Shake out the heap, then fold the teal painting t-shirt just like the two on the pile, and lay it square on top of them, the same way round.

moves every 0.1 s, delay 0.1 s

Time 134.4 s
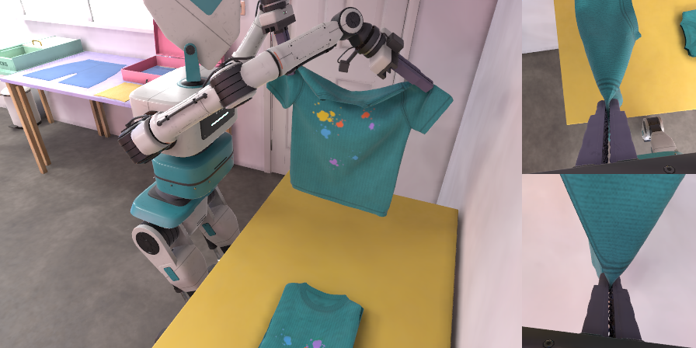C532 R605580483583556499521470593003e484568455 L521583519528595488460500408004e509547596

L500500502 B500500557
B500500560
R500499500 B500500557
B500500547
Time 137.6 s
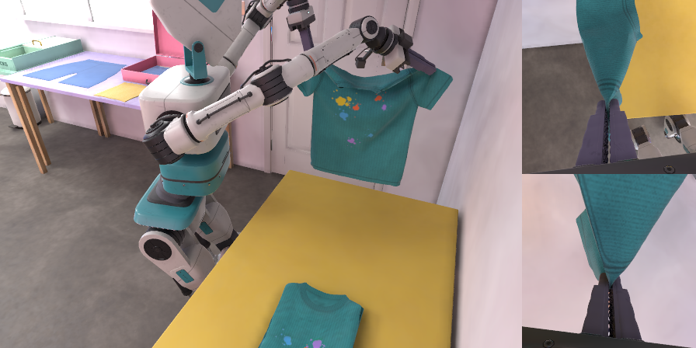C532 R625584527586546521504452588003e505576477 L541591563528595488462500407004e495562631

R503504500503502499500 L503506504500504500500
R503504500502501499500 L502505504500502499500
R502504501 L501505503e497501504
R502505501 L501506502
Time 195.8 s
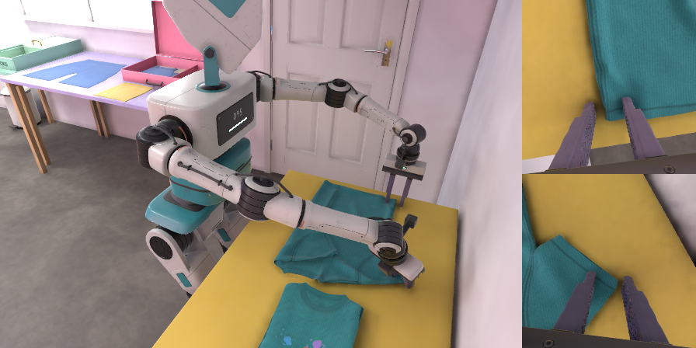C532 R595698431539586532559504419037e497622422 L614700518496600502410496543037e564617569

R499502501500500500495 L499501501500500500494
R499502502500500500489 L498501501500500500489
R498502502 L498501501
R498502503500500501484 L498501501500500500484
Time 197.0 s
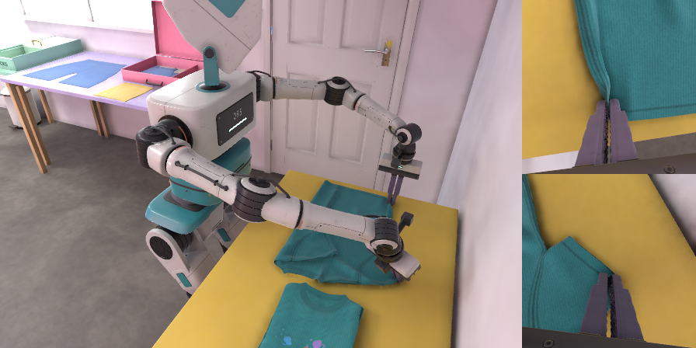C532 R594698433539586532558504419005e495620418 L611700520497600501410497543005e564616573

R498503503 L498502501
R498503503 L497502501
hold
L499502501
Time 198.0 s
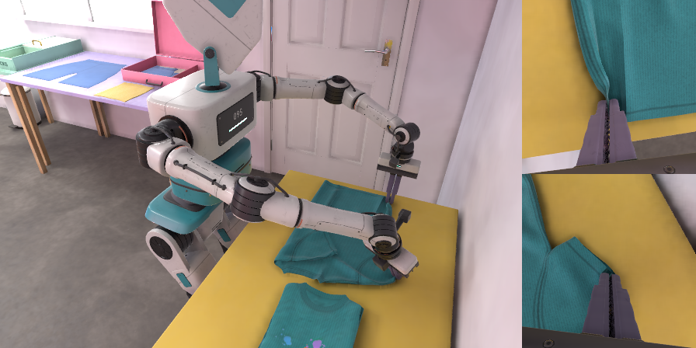C532 R592697435539587531560502420002e494619416 L610699520497600501410497543003e564615575

R497490501498498499500 L499495500
R496491502498498500500 L499495500499499499500
R496490502498498500500e497487496 L498495501499500498500
R495491503498498499500e496486494 L498495501499500498500
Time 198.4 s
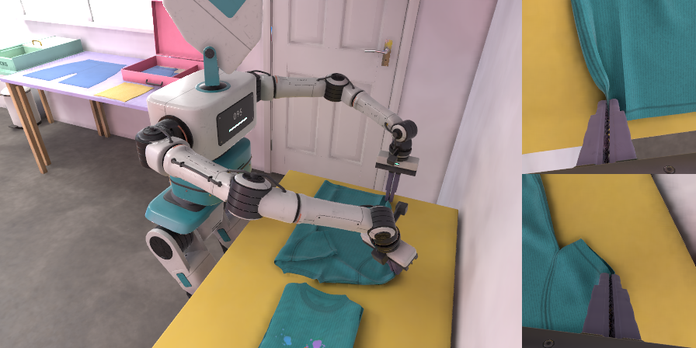C532 R591692435538587530563499422002e493615414 L610697520500600500410500543003e564614577

R494490503497496498500 L498496501499500498500
R493490503496495498500 L498496501498500497500
R491491504495494499500 L497496502498500496500
R490490505495494499500 L496495502498500496500
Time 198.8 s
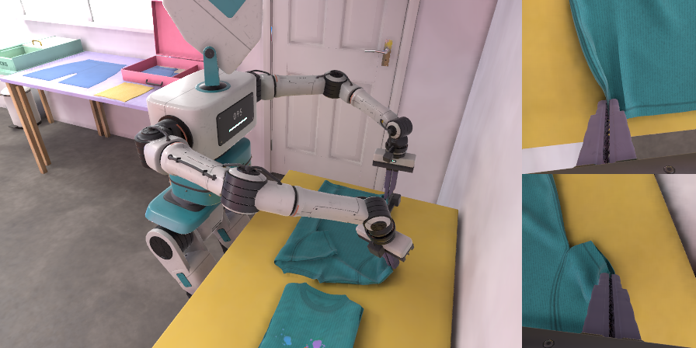C532 R588688436539588528567493426002e490609411 L609695521504600498410505543003e563613582

R489490506496494498500 L495495502498500496500
R488491506496495498500 L495495502498500497500
R486491506495495498500 L495496503498500497500
R486491507495494498500 L494496503498500496500
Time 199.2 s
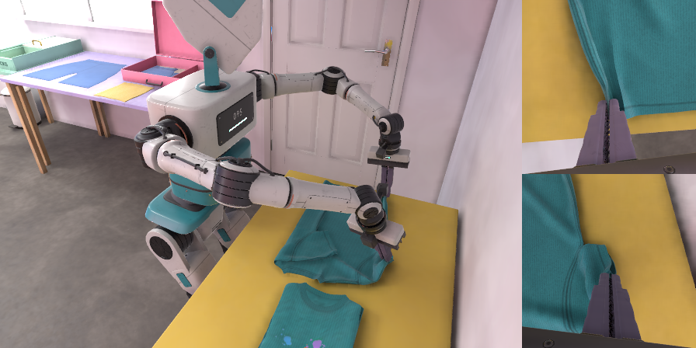C532 R583684439540588525573486433002e487603408 L606693522510599495410511543003e562611588

R485493507495493499500 L494497503498500495500
R484493508494493498500 L494497503498500495500
R482493509494493497500 L493497504498500495500e495494514
R480493510494492498500 L492496504497500495500
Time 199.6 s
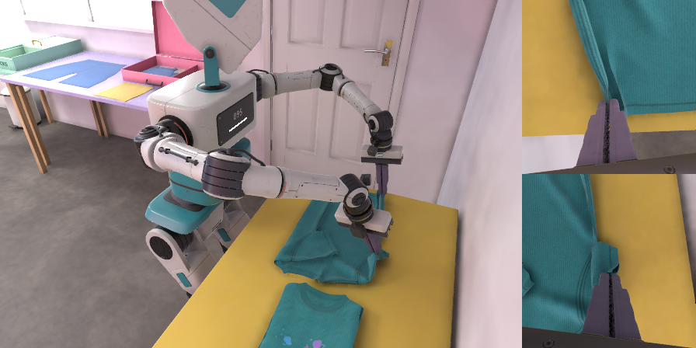C532 R576680442541589521578478442002e482596405 L604692523517598492411519542003e560610594

R479494509493492498500 L492496504497500495500
R480494510493493498500e491479500 L492497504498500495500
R480496510494493498500 L492498504498500495500
R480498510494492498500e491490497 L492499504497500495500
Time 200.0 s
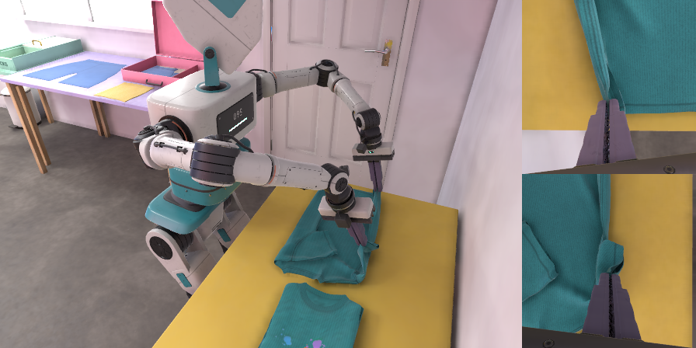C532 R567678446542589516583469454002e478588404 L600690525525596489413528541003e558609601

R481500509494493498500e491497495 L493500504497500496500
R482500509495493498500e493496497 L493500504498500496500
R483500509495493498500e494494498 L493500503498500496500
R483501508494494498500e495499497 L493500503498500495500
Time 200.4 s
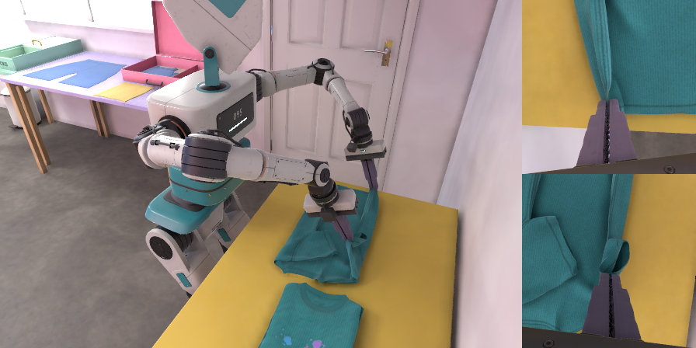C532 R558677450544589514586463466002e474584403 L597690527532594485415535540003e555609607

R483503508494494498500e495504495 L493500504498500495500
R483502508495494498500e495502496 L493501503498500496500
R484501508495494498500 L494501503498500496500
R485502508495494498500 L494501503498500496500
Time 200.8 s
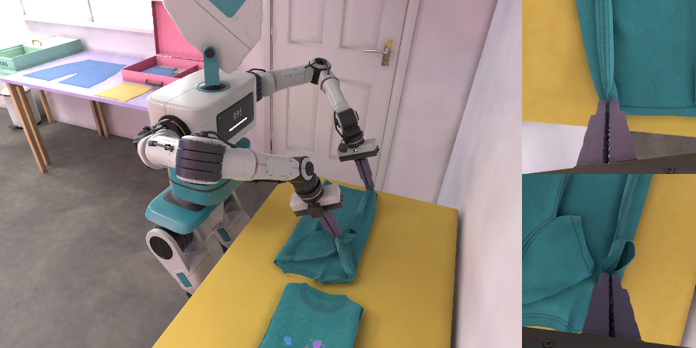C532 R551678454546588510587457477002e472584401 L594690528538591482418542539003e552610611

R485504507495494499500 L494501503498500496500
R485505507496495499500 L494501503498500497500
R486505507496496499500 L495502503499500497500
R486506507496496499500 L495503503499500497500
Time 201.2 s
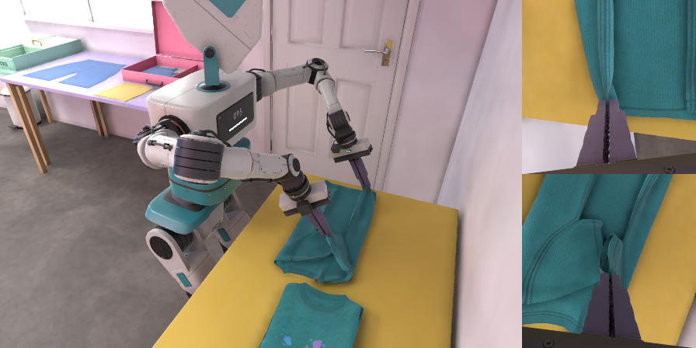C532 R544680457548588508588454488002e471584401 L591690529543588480420547537003e550611614

R487508507497496499500 L495503502499500497500
R487509506497496498500 L495503502498500497500
R489508505496496498500 L495503502498500497500
R492508504496496499500e505502502 L496503501499500497500
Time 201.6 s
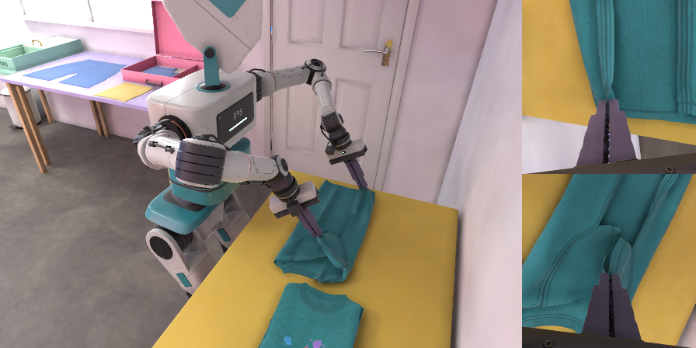C532 R538683460549587506587451495002e472586400 L589692530547586478423552536003e548613617

R493508503498497500500e504502502 L498503501499500498500
R494507503499498499500e503505501 L498504501
R495507503499498499500 L498504501499500499500
R495508502498498500500 L498504502
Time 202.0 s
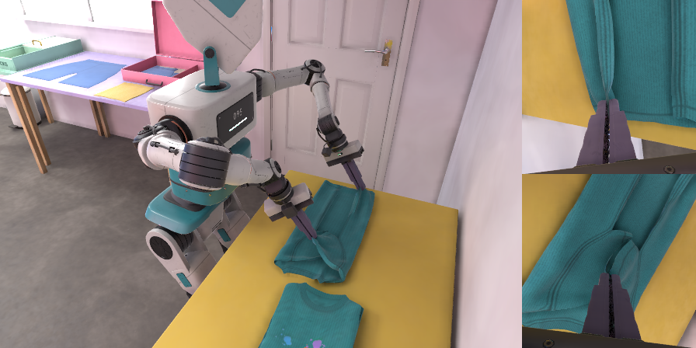C532 R536686461550586505586449501002e473587401 L588693531549584477424554536003e547614618

R495508502498498500500 L498503502500500499500
R496508502e501514496 L498503501500500498500
R497508502499499499500e500517494 L499504500
R497509501499498499500e500515496 L499504500499500499500
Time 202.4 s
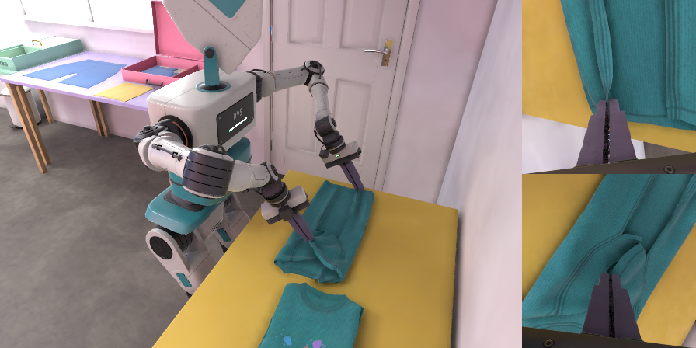C532 R534690462550586505586449504002e475591400 L587695531551583476425556536003e547615618

R498509501498498499500e502511498 L500504500499500499500
R499508501 L500503500
L500502500
hold
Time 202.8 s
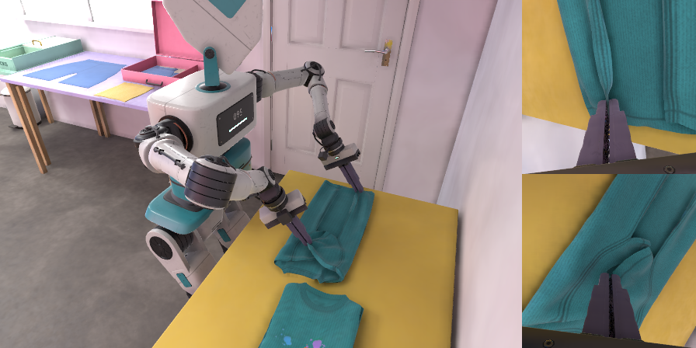C532 R533693463551586504585448506002e475597399 L587696531552582476426557535003e547616618

R500500500500499500500
hold
hold
R498499500 L500499501
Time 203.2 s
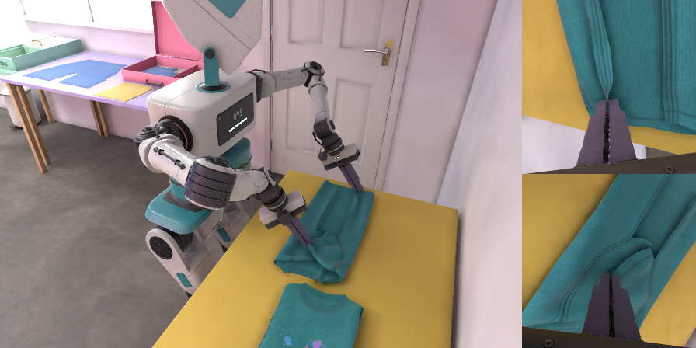C532 R533693462551586504585448507002e475597399 L587696531552582476426557535003e547616618

R497497501 L499497501
R496497501 L498497501
R496498501 L499498502
R497498501 L499498502
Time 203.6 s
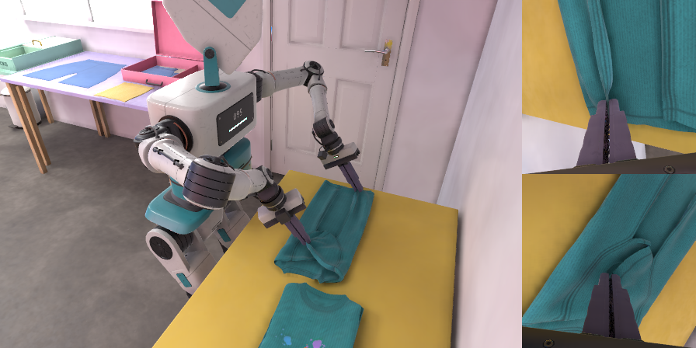C532 R531693463551586504585448507002e475596399 L586696532552582476426557535003e546615619

R497498501
R496500501 L499500501
R497501501 L498500502
R497501501 L498501502
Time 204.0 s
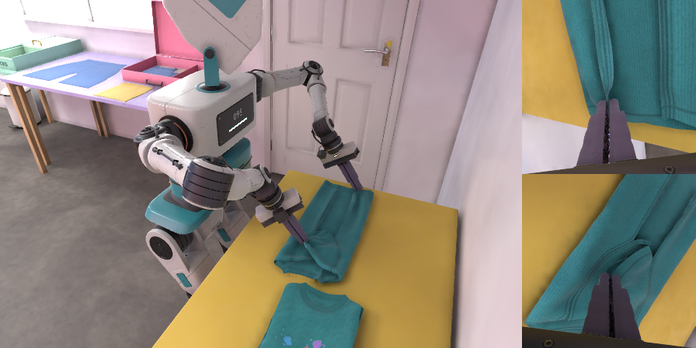C532 R530692463551586504585448507002e474596399 L586695532552582476426557535003e545615620

R496502501 L499502502
R496503501 L499502502
R497503501 L499502501
L499502501
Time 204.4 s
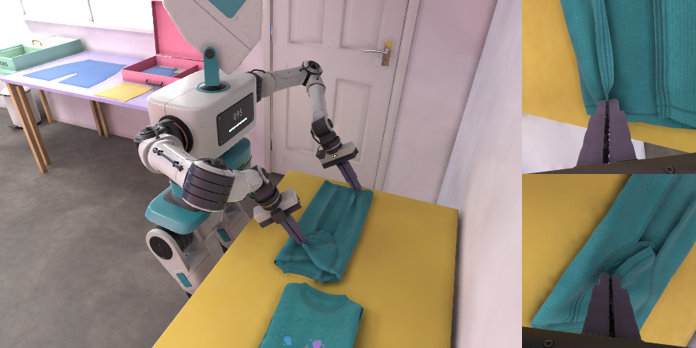C532 R529693464551586504585448507002e474597399 L585696533552582476426557535003e545615621

hold
L500500500
R500500500
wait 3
R499500500499500502510 L499500500501500502510
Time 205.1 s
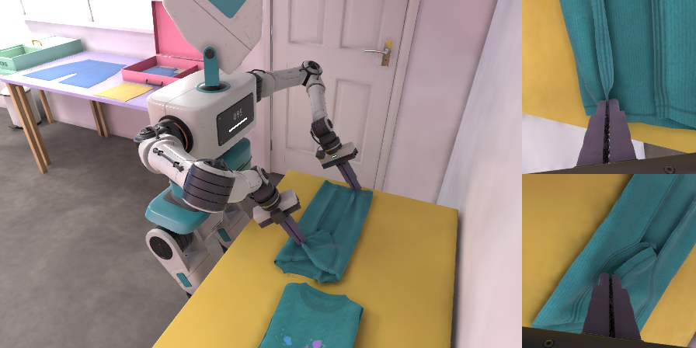C532 R528693464551586504585448507002e474598399 L585696533552582476426557535003e545616621

R499499500499500504508 L499499501502500504507
R499499500500500505500 L499498501502500505500
R498499500500500505512 L498498501502500505512
R498499500499500505500 L498499501503500505500
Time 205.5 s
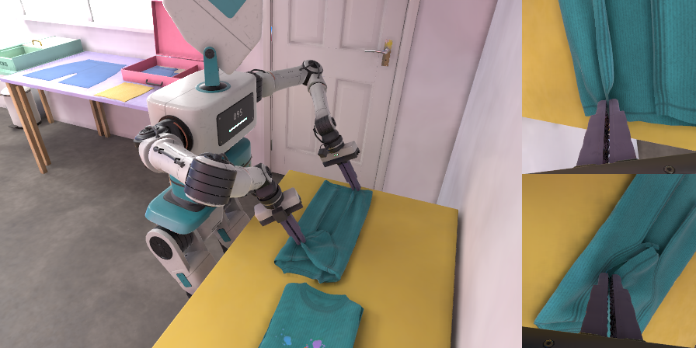C532 R528693464546589504588454507011e475595400 L584696534546586478422551537010e545615620

R498500500500500505509 L498499501503500505510
R498500500500500505500 L498499501503500505500
R497499499499500505511e504489506 L498499501503500505505
R497499499499500505500 L498499501502500506500
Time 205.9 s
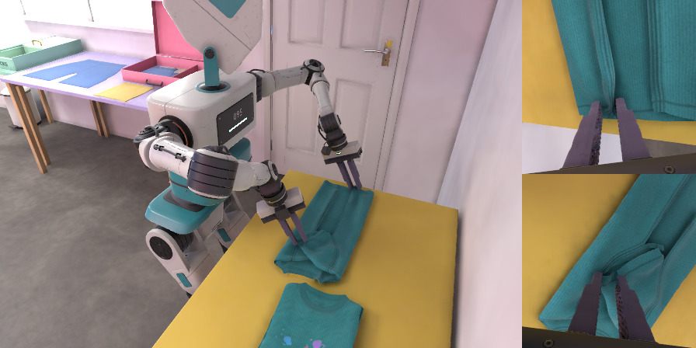C532 R527693464539592503592460508025e477592401 L583695534539590482419543539025e547613618

R497500500500500505500 L497499501502500506500
R496500500500500505500 L496499502503500505500
R494500499500500506500 L495499502503500505500
R491500499500500506500 L494500503502500505500
